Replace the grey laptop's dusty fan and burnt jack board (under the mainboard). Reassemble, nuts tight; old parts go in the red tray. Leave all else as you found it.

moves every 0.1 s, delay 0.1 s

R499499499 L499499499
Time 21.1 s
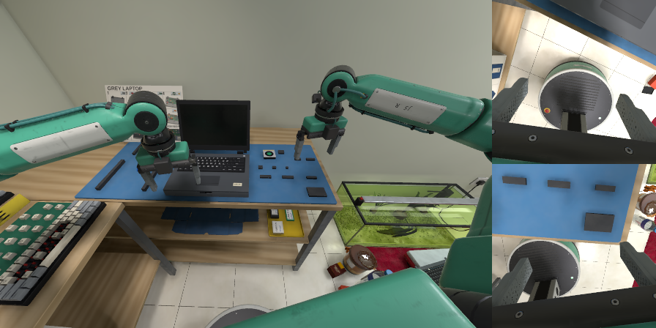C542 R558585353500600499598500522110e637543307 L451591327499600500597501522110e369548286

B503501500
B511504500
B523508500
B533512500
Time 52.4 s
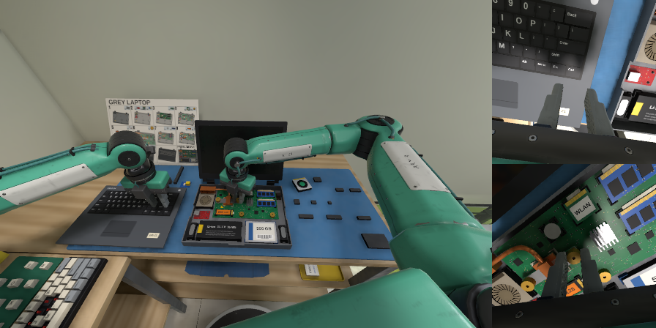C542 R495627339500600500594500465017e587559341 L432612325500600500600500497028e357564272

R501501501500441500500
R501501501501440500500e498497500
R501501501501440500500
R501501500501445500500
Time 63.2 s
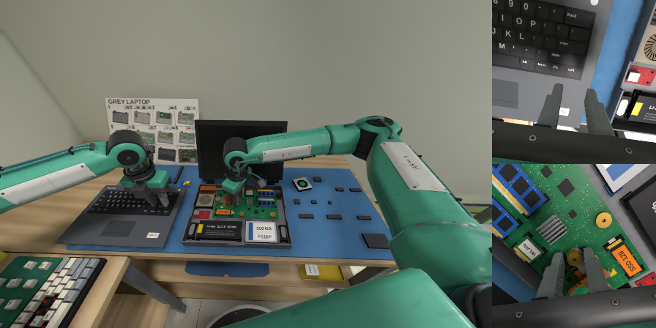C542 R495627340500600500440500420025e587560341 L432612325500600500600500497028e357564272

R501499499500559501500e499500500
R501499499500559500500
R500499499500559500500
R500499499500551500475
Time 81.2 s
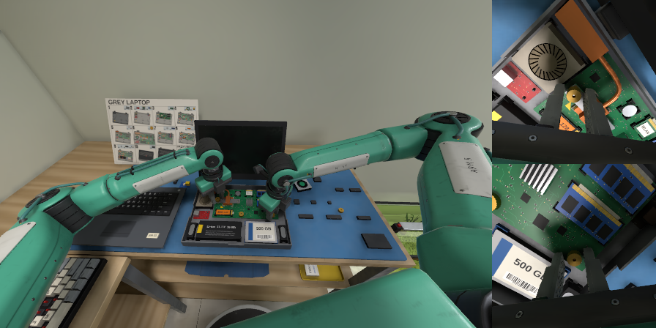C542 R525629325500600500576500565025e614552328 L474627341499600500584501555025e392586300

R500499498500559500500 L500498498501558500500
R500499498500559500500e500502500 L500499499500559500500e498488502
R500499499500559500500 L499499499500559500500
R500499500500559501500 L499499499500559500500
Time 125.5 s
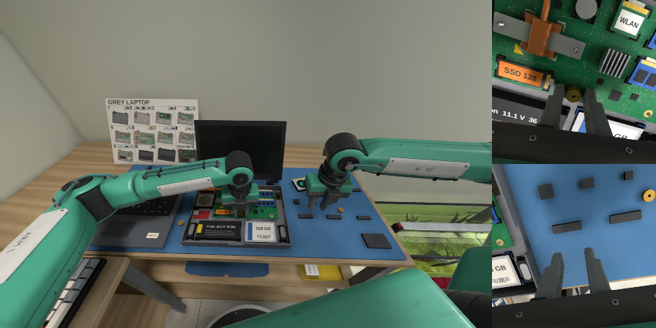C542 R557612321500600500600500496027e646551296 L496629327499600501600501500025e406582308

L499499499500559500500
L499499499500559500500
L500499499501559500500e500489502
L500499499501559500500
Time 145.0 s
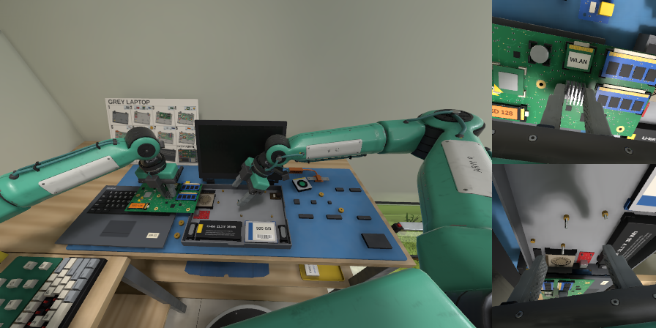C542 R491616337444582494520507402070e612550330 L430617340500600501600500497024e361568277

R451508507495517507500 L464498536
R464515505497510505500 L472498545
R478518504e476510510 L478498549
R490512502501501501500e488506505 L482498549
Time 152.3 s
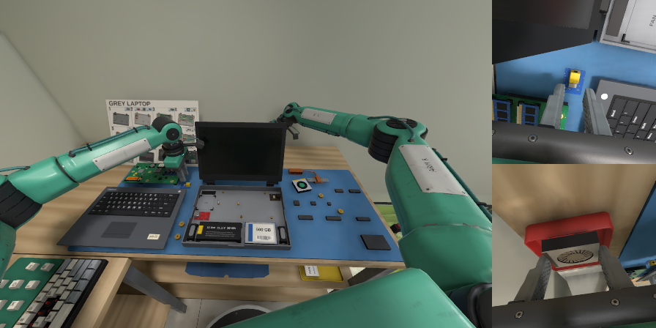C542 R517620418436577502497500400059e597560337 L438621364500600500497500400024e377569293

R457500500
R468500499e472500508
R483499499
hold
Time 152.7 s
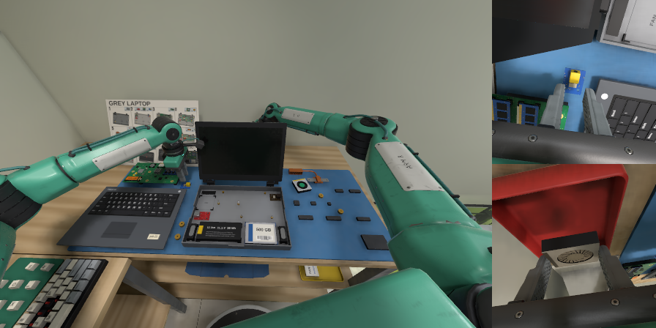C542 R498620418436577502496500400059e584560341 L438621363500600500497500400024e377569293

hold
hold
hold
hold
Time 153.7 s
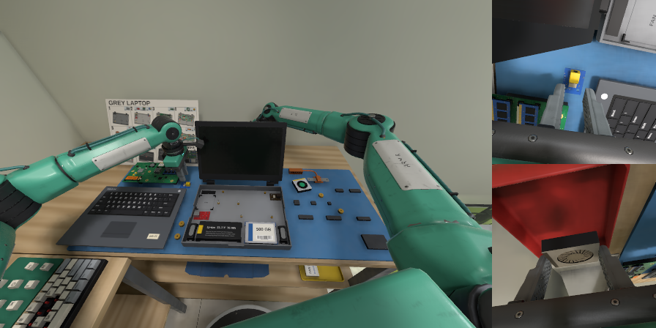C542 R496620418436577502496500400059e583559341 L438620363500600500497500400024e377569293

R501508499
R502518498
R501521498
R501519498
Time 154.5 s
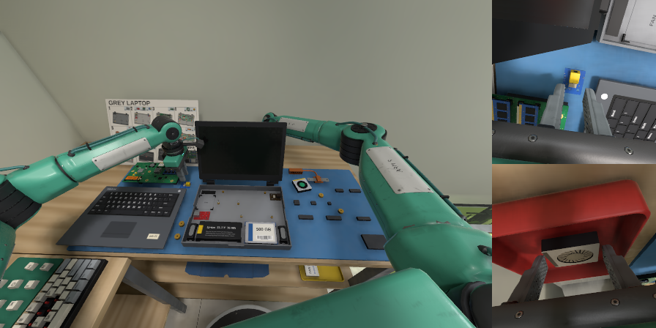C542 R497631418436577503497500400070e582565341 L438620363500600500497500400024e377569293

hold
R501497498
R504488498
R507479499
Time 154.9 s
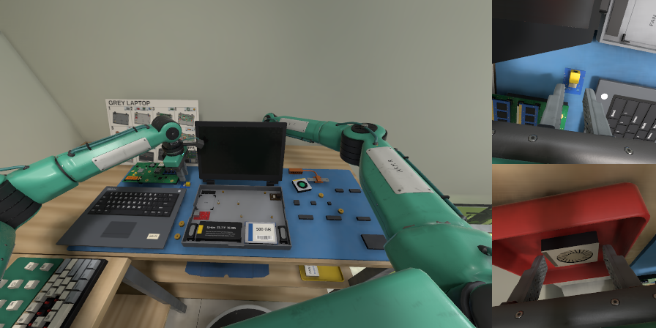C542 R497631418436577503497500400070e583565341 L438620363500600500497500400024e377569293

R508476499
R510480498
R516486498
R524492498
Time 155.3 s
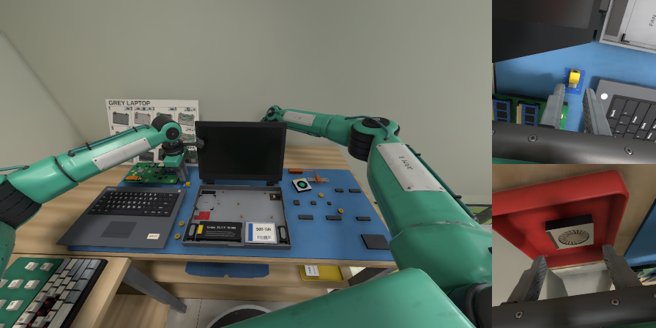C542 R502622418436577503496501400070e587561340 L438620364500600500497500400024e377569293

R537496498
R548497498e526499492
R553497497
R553496497
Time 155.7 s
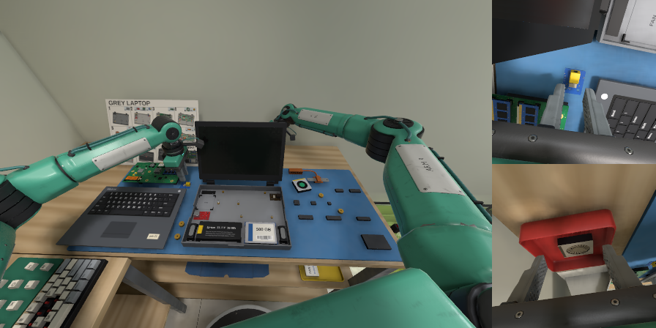C542 R519621417436577503496501400070e598560337 L438620363500600500497500400024e377569293

R552497497
R548497498
R535497498
R521497496500500499460
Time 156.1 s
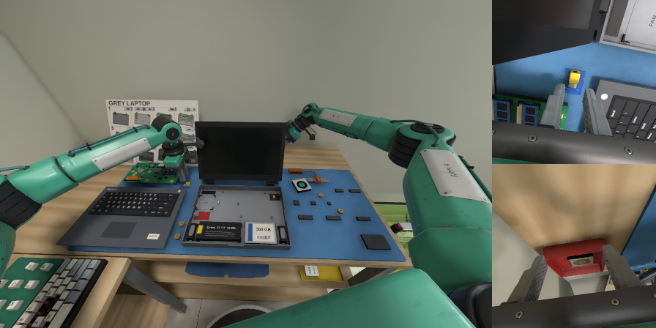C542 R541620417436576503496501400070e610560331 L438621364500600500497500400024e377569293

R513498489500500497460
R511498479499500495460e515490490 Le502502501
R515497466499500493500e524485483
R520497455500500490500e532483475
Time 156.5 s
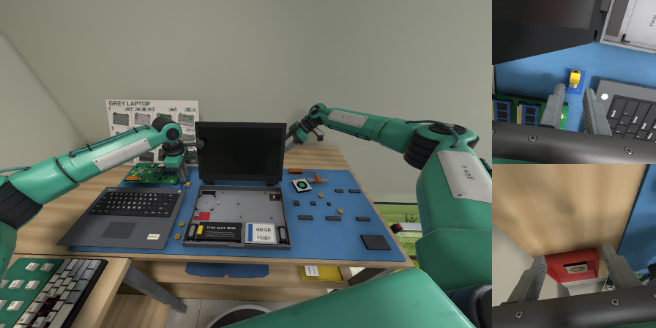C542 R547620410440580502496500400070e617558326 L438621363500600500497500400024e377570293

R523498449500500488500e533486472
R523498448499500488461e529488473
R523498448499500488500e526489473
R522498448499499488500e525491471
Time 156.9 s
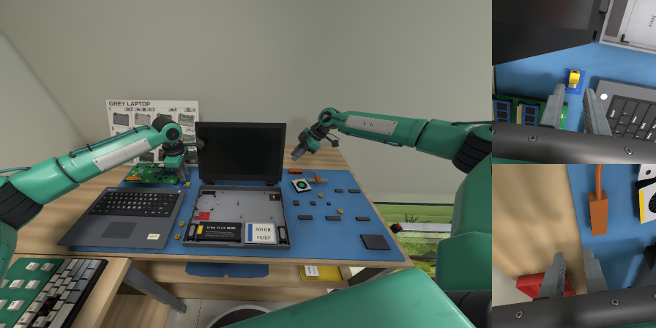C542 R557620389454589503496501400023e632552314 L438621364500600500498500400024e377570293

R519498448499499488500
R513497448499500487500
R496498451498500485500
R478499456498500485500
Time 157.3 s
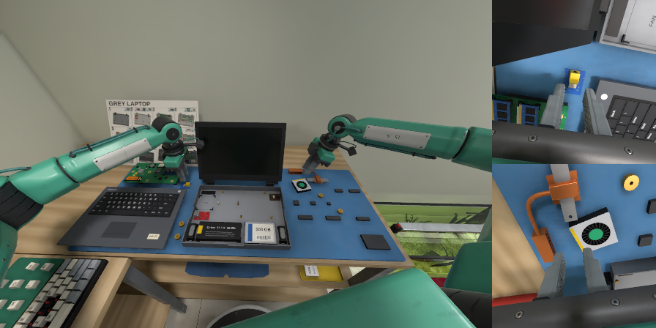C542 R563619367471596502496501400023e642549301 L438621364500600500497500400024e377570294

R463499466499500486500e476482527
R455499473499500487500e464478538
R453501477499500487500e457479542
R455504478499500489500e451483541
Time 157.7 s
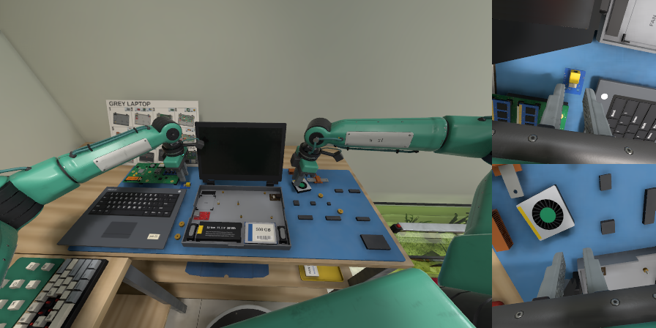C542 R547619353492600500496500400023e635543310 L438621364500600500498500400024e377570293

R464510482500499493500
R474514488
R487510493
hold
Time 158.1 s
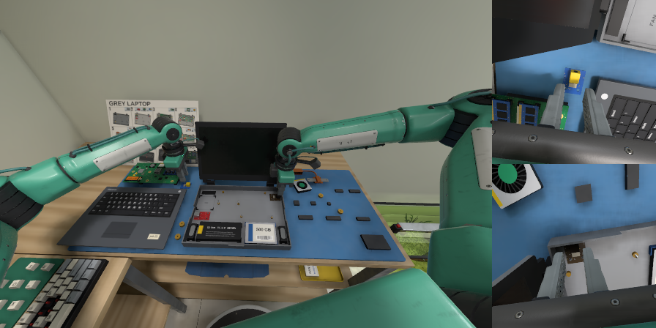C542 R533624347501600500497500400023e619538323 L438621364500600500497500400024e377570293

hold
hold
R499508500 L500510499
R499516501499501500500 L500520499500500499500e502507501
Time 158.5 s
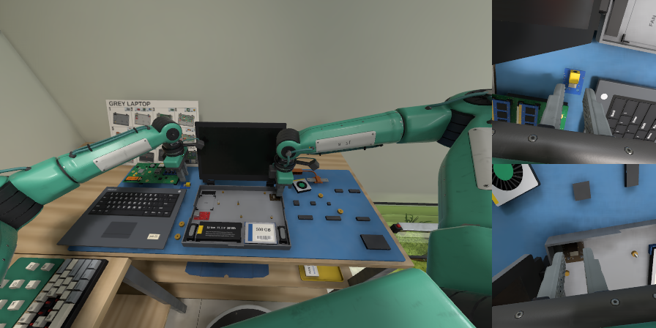C542 R533624347500600500497500400023e618539324 L438621364500600500498500400024e377570294

R499518501 L500520499e502507501
R500514500500500500477 L500514499
R500507499 L501512499
L500511499
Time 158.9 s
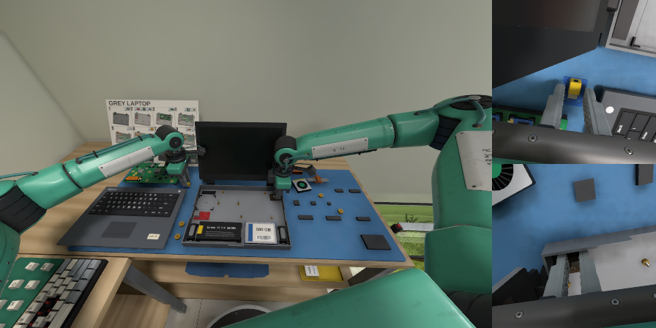C542 R533631347500600499496499400013e616542325 L438629364500600500497500400024e377572293

L500507499
hold
hold
L499498499500500500477
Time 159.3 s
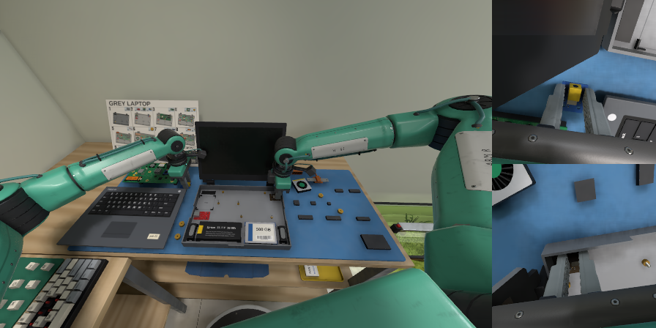C542 R533631347500600500496500400013e616542325 L438632364500600500497500400024e377574293

hold
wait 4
R500499499
R500490499
R500479499 L500498499
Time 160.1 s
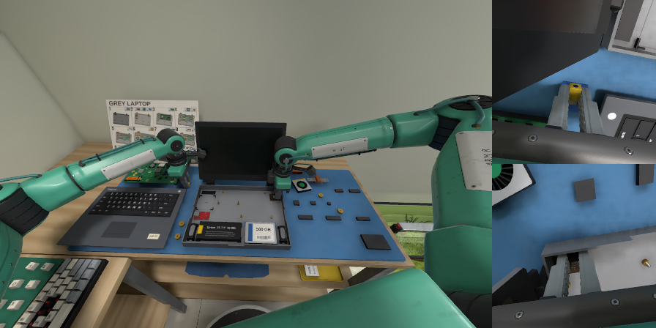C542 R533631347500600499496499400013e616542325 L438632364500600500497500400013e377574293

R503472497500500501500e505487493 L500489499
R508471495 L500479499
R518480492500500504500 L502472497
R527491488500500506500 L505472494
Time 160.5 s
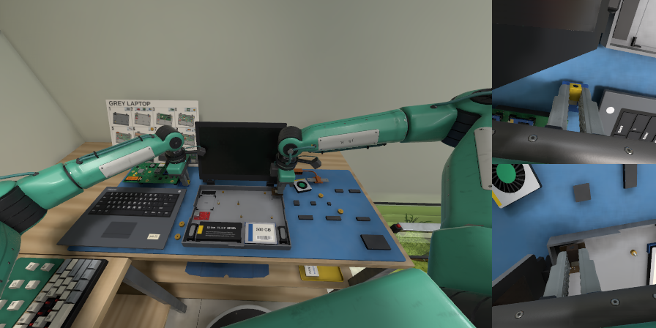C542 R535621346499600500496500400013e620537322 L438628364500600500497500400013e377572293

R538497484500500508500 L512479487
R544498482501500510500 L519488479
R547499483501500511500 L526494471
R546499489500500512500 L532498466e504501503
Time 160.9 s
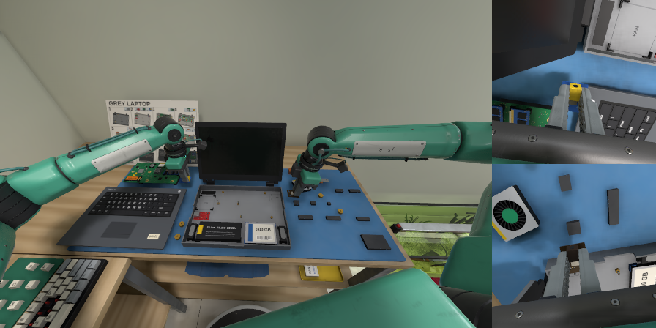C542 R550619340487599500496500400013e640545303 L443619359500600500497500400013e377569293

R538498509500500513500 L536500464e508502506
R527498530500500514500 L537500466e512502509
R513499545500500512500 L540500473
R503498552501500511500 L545500480
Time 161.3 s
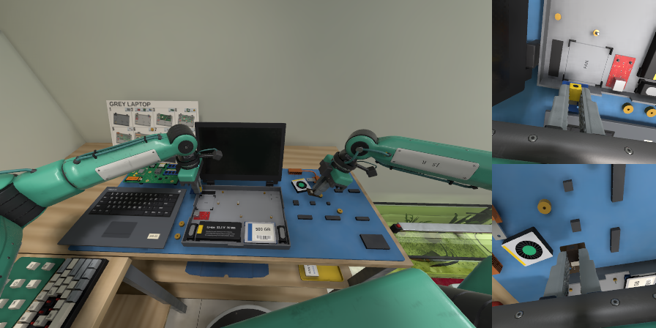C542 R566618344467594501496499400013e653555283 L458619345500600501497501400013e379569296

R498497553501500510500e486491528 L548500490
R498497552501501510500e484490529 L550499498
R498497552501501510500e481494532 L551498503500501500500
R497497553501500510500e479499533 L550499506
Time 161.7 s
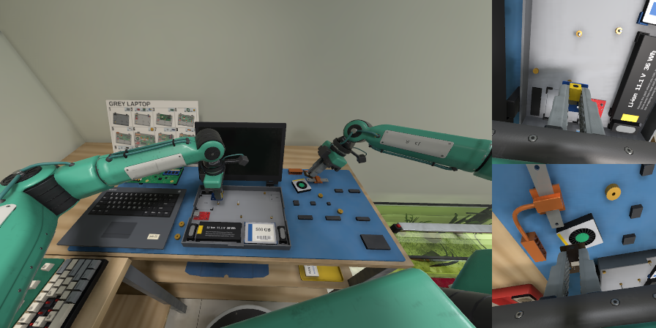C542 R567618367452588501496499400013e648552293 L480619340500600500497500400013e394570304

R495497553501500511500e475501536 L550499508
R492497552501500511500e473504535 L550499508
R484496549502501511500e470509537 L550499507
R474496545501501511500e466510537 L549499507
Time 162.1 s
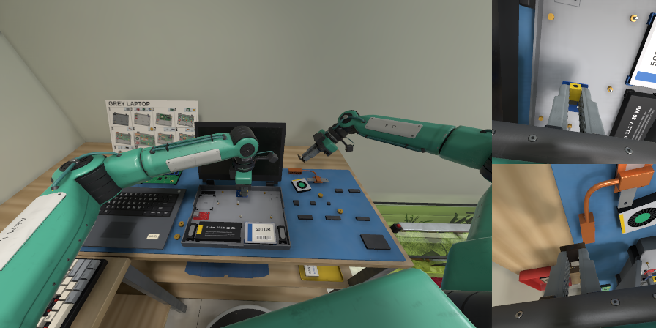C542 R566617391438579501497499400013e638552307 L502619343499600499497499400013e415570312

R464497539501500510500 L549500507
R458497534501500510500 L547502507
R460499527501500508500 L537508506
R465501521501500505500 L525512504
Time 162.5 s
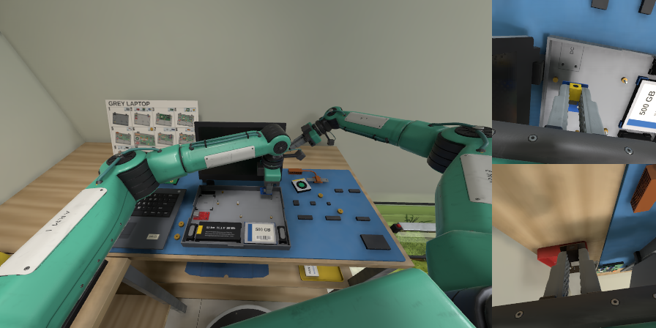C542 R553616409427568502496500400013e623557322 L524620346499600500497499400013e436570315

R468501513 L511508501
R467501505 L502502499
R459500501
R451500500e474501514
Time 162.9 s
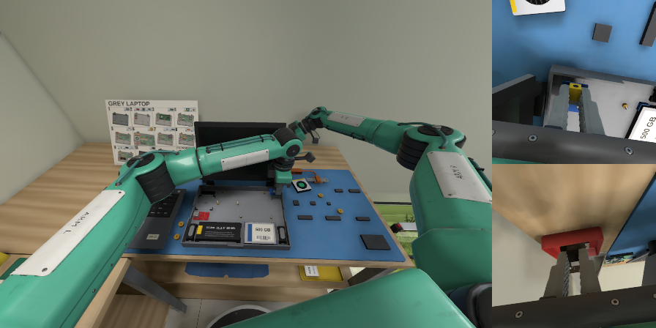C542 R539617416424564503497500400013e613560329 L530623348500600500497500400013e443571315

R447501500e470499515
R446500500e467501516
R446500500e465502515
R446500500e463503514
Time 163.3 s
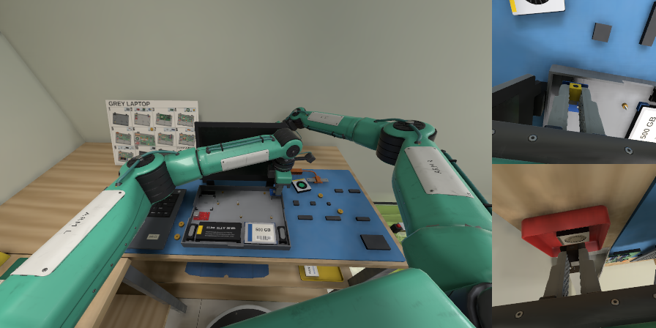C542 R517618417424564503497500400013e601560335 L531623348500600500497500400013e443571315

R447499500e462505513
R448500499e461505511 Le501499500
R456499499e465503509
R468499499
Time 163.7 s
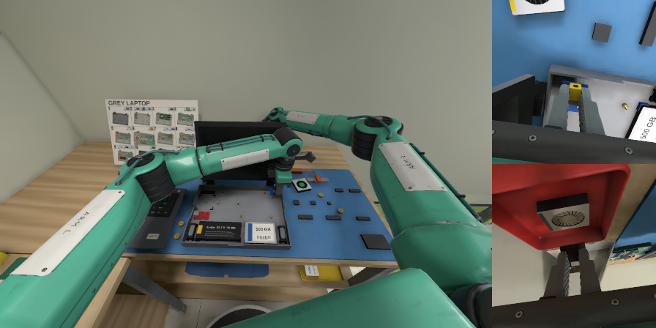C542 R494619417424565503497500400013e586560340 L531623348500600500497500400013e444571315

R483499499
L500499499
hold
hold
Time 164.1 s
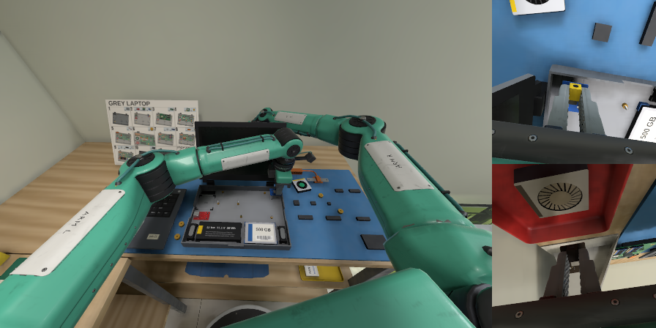C542 R485619418424565503496500400013e579560342 L531623348500600500497500400013e444571315

R500508500499501500500 L500504499
R500518501 L500509500
R499521500500500501500 L500510500
R499518499 L499508500
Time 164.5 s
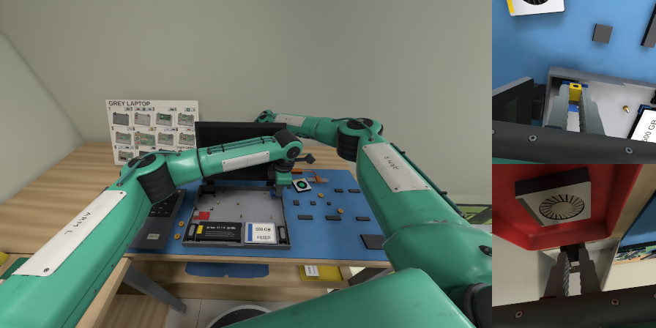C542 R486623418424564503496499400013e578563342 L531625348500600500497500400013e444572315

R500515499 L499508499
R500510499500500500510 L499508499
R499505498 L499509499
L500508499
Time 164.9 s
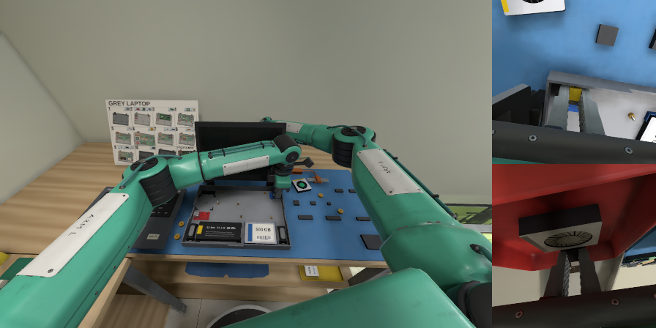C542 R486630418423564503496499400016e577568342 L531629348500600500497500400013e444574314

L500504499
R500497499
R504489499
R507479499
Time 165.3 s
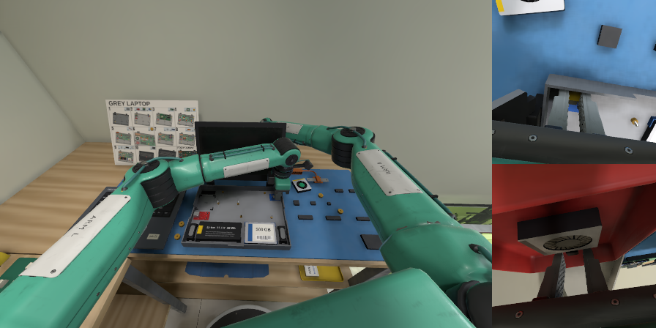C542 R485630418423564503496499400023e577569342 L531632348500600500497500400013e445576314

R509475498
R508478498
R504487498
R500495499
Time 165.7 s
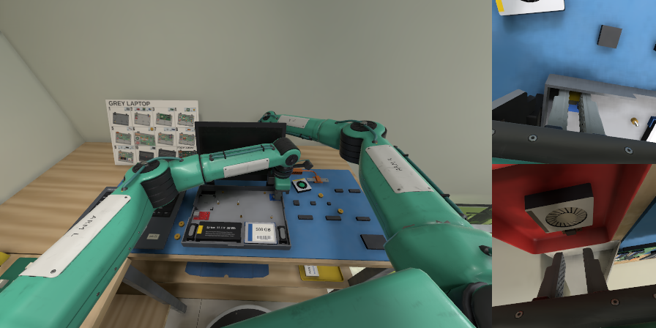C542 R489621418423564503496500400023e582563341 L531632348500600500497500400013e444576314

hold
hold
R517498498e509497498 L499500499500500500510
R535497498 L499500499500500500508
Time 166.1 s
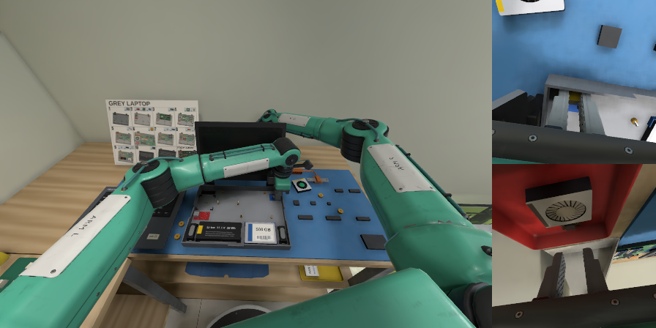C542 R489621418423564503496499400023e582563341 L531632348500600500497500400013e445576314

R548496498
R552497497 L500497499
R554497496 L499485499e500491501
R553497497 L498473498500500499511e498485502
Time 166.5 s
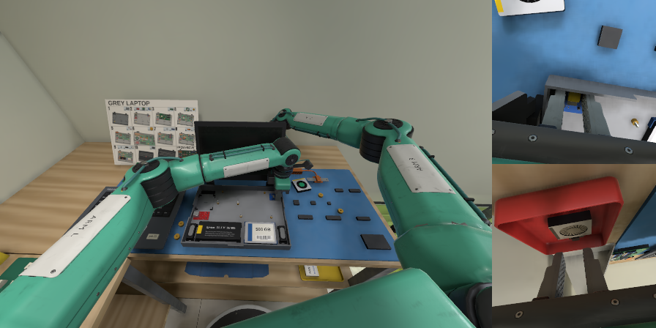C542 R508619418423564503496500400023e595561337 L531631348500600500497500400021e444575314

R553497497 L494470498500499500500e493485501
R553498497500500499500 L487474497500497500500e490488502
R548497497 L477483495500493500500
R539497497500500500540 L465492493500489500500
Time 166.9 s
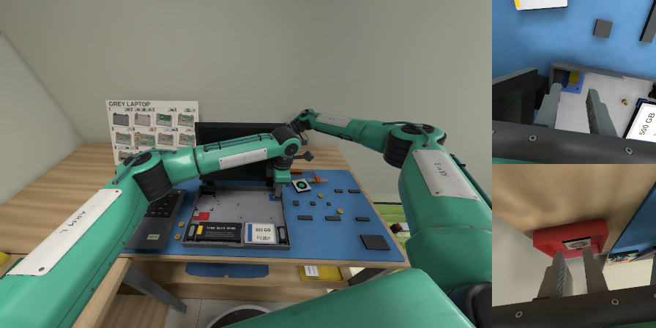C542 R532620417423564503496500400023e609561331 L528621348500600500499500400032e441570315

R523497496500500499540 L456497492499486500500
R512498492500499497540 L450499491499485500500
R511498479501497491520 L448499490500484500500e451504491
R516499465502496486500 L448499489500483500500e453502489
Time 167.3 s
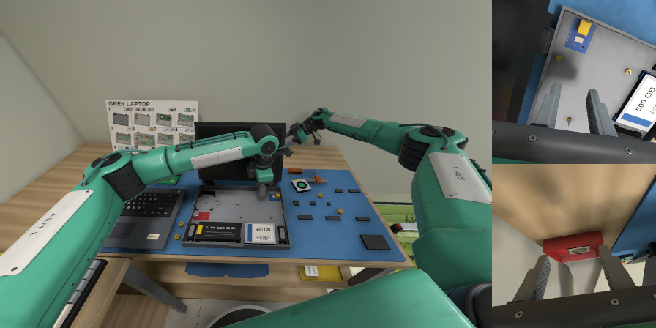C542 R544619415424565503496500400066e615560327 L511619345500600500518500402032e423571314

R521499455502495482500 L449499488499484501500e453502486
R524500450502494479500 L449500489499484501500e455501484
R524500448502494478500 L448500491499484500500
R525500447501494478500e520477477 L447500493499484500500
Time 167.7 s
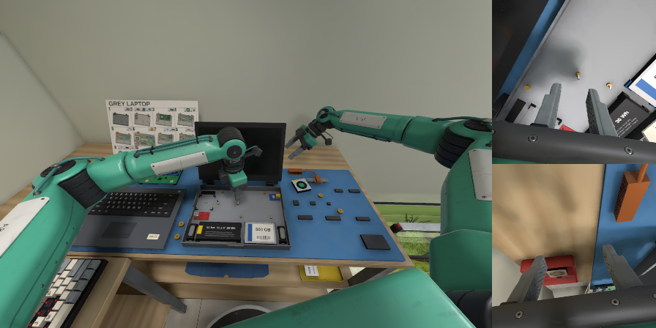C542 R553619397443582500504503400070e627550318 L488619341500600501542500409032e401571308

R525499447501493478500e519484477 L448500497500483501500
R525498449502493478500e518496479 L449499502500483501500
R523499455501495480500e515499482 L450499510499483500500
R519499463501496484500e510500487 L452499518500483500500
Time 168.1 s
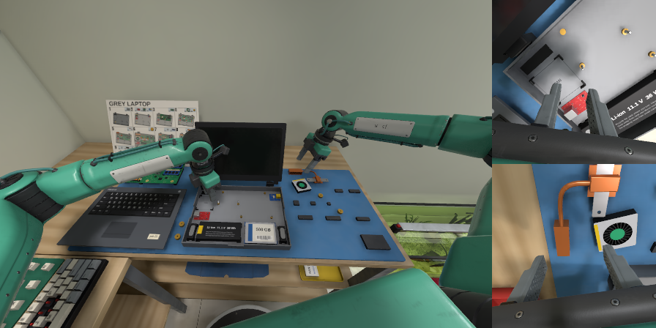C542 R564619375472596499514503401070e638544306 L466619340500600500564500423032e383572298

R510499474500496488500e505502494 L454500524500483500500
R502498484500497491500e499502502 L456499528500484501500
R494499490500498492500 L457499530500484501500
R486501493500498492500 L457499529500484500500
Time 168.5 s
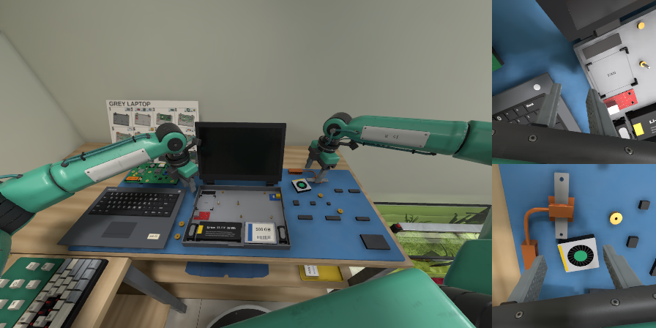C542 R569619363491600500520502402070e641545302 L446619350500600500581500442032e374571291

R480505494500498494500 L456499528500483500500
R478508494500499497500 L456499529501483500500
R485506496 L458499529501484501500
L458499529500484501500
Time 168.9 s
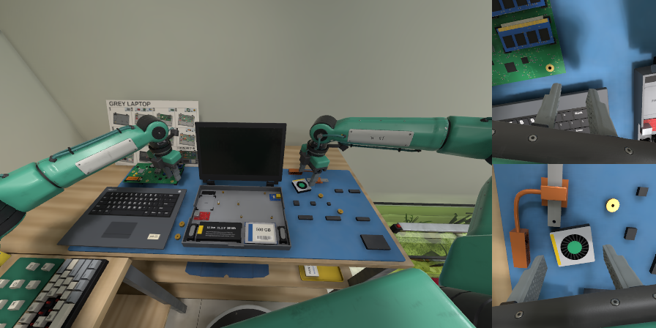C542 R562621361500600500522500402070e635543309 L427619363501600500593499464032e371570288

L458499529500484500500
L459499527501485500500e506495507
L466499523501487501500
L475499517501490501500
